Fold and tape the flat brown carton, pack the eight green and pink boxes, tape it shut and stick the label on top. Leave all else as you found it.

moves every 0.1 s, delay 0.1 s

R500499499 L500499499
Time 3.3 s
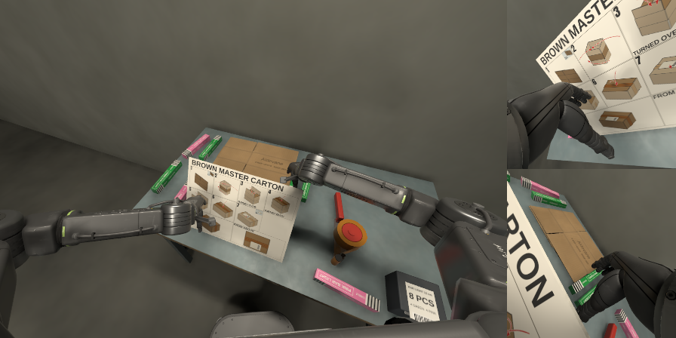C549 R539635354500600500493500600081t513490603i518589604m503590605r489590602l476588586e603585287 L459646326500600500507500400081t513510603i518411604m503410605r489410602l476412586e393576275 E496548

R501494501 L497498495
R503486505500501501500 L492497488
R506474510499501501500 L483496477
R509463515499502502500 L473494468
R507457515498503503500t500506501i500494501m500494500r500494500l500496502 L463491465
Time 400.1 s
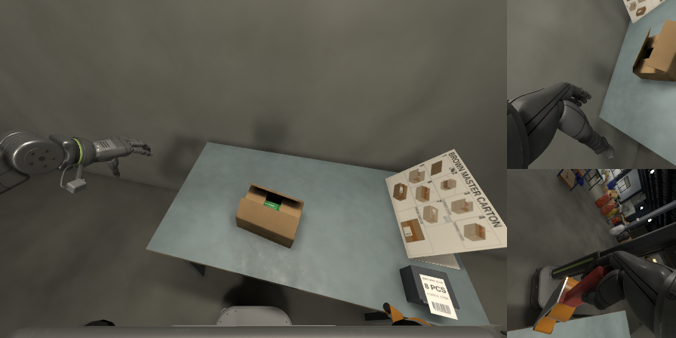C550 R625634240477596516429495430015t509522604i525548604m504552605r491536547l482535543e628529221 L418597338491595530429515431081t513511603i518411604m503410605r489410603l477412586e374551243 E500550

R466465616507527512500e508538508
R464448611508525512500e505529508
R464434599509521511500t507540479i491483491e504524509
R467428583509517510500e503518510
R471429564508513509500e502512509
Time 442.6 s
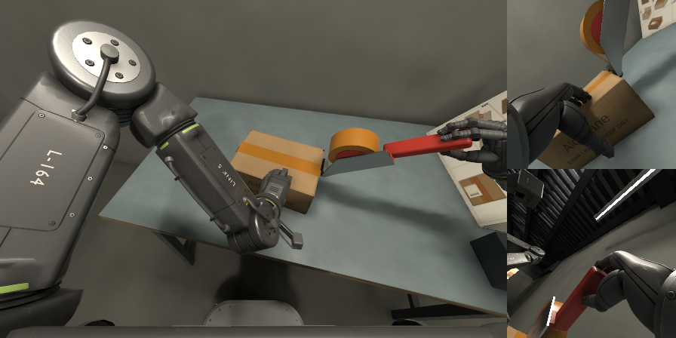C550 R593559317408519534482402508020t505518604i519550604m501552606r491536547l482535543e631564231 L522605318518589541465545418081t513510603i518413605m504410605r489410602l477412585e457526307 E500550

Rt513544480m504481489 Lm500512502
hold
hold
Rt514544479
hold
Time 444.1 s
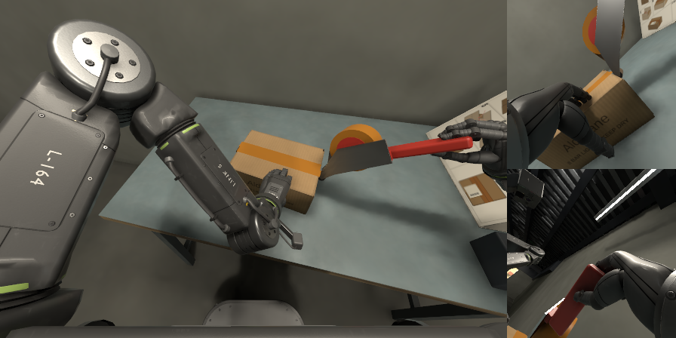C550 R593558317408519535482402507018t523517605i518551604m503543601r491536547l482535543e631564230 L522605317518589541465545418081t513510603i518413605m503410605r489410602l477412585e457526307 E500550

Rt490544479m501498500
hold
Rt489545479 Lm501512501
hold
Rt491546478m499495497
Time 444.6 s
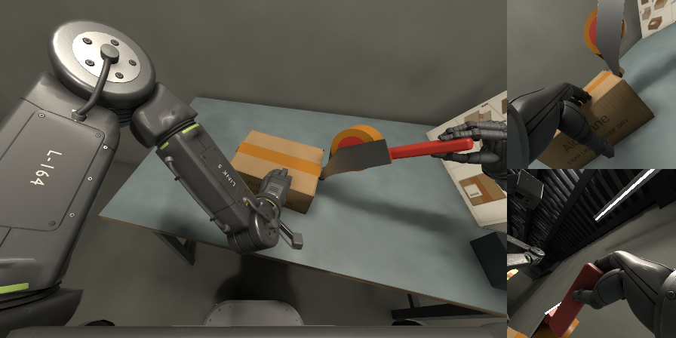C550 R593558317408519534482402508018t523516605i522551604m505544602r491536547l482535543e631564231 L522605318518589541465545418081t513510603i518413605m503410605r489410602l477412585e457526307 E500550

hold
hold
Rt498546478i495483493m499489494 Lm501512502
Rt505545479i495485494m499485491
Rt512543480i495488496m499481489
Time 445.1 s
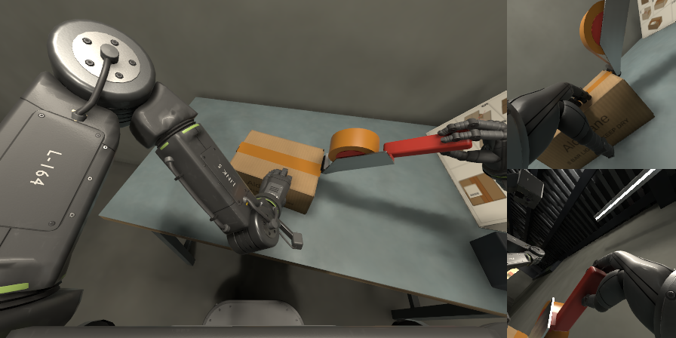C550 R593558317408520534482402508019t503519604i522548603m505553606r491536547l482535543e631564230 L522605318518589541465545418081t513510603i518413605m503410605r489410602l477412585e457526307 E500550

Rt518543480m500480488
hold
Rt520543480i498488495m498482489
hold
Rt520544479
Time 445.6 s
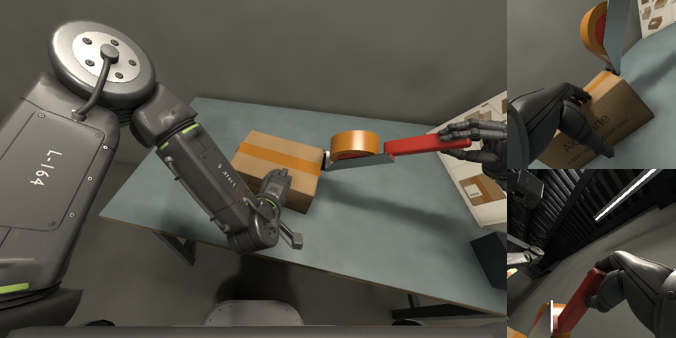C550 R593558317408519535483402507019t501519603i519549604m505552606r491536547l482535543e631565230 L522605317518589541465545418081t513510603i518413605m504410605r489410602l477412585e457526307 E500550

Lm500512502
hold
Ri498484494m502484491
Ri498483494m502487493
Rt502545478i499482493m503491495
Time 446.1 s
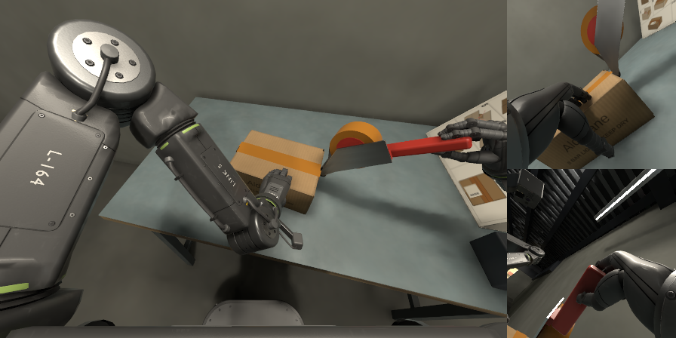C550 R593558317408519535482402507019t518517605i518552604m502546602r491536547l482535543e631565230 L522605317518589541465545418081t513510603i518413605m503410605r489410602l477412585e457526307 E500550

Rt496545478i500481493m502496498
Rt491544478i499480492m499498500
hold
Rt490543478
Rt488542479i504481493
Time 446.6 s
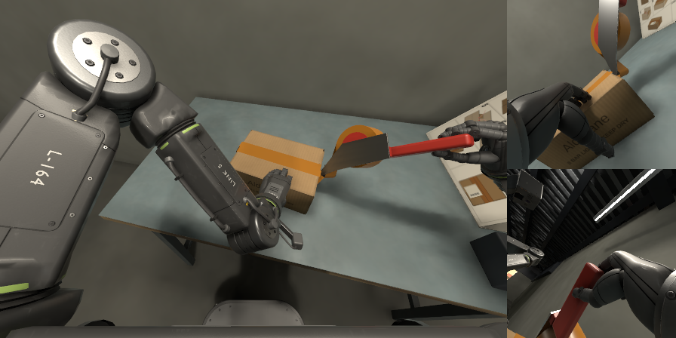C550 R593558317408518534484402507014t526521604i513552604m504542600r491536547l482535543e631565231 L522605317518589541465545418081t513510603i518413605m503410605r489410602l477412585e457526307 E500550

Rt487541478i504480492
hold
Rt488542477i497480492
Rt492544478m500492495
Ri494482493m500488493
